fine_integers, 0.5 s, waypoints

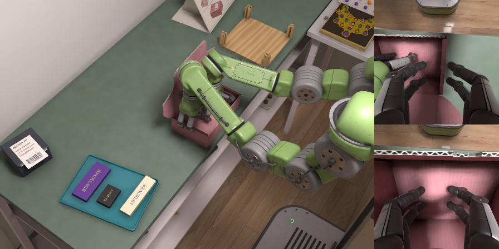R 577 -37 17, 1 0 -100, -8 100 0, 44, tips 18 -30 146, 18 30 146, -18 30 146, -18 -30 146. L 569 85 94, 1 -9 -100, -4 99 -9, 40, tips 19 29 146, 18 -28 146, -18 -28 146, -18 29 146. Base. Camera 58 916 1365, 33 -51 -80, -82 -57 3
57687,-3679,1743,-1207,31297,61,4411,1810,-3008,14633,1842,3003,14627,-1842,2950,14605,-1842,-3004,14637,56865,8516,9443,-640,31325,-1459,4035,1870,2851,14626,1842,-2784,14580,-1842,-2769,14598,-1842,2886,14621,0,0,0

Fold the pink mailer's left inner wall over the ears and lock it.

57423,-3720,523,-1159,31371,-15,5556,1910,-3011,14734,1842,4046,14839,-1842,2987,14612,-1842,-3493,14839,57314,7140,9180,-629,30683,-6524,4337,1870,2951,14626,1842,-2912,14628,-1842,-3001,14657,-1842,2956,14636,-4,-1,0
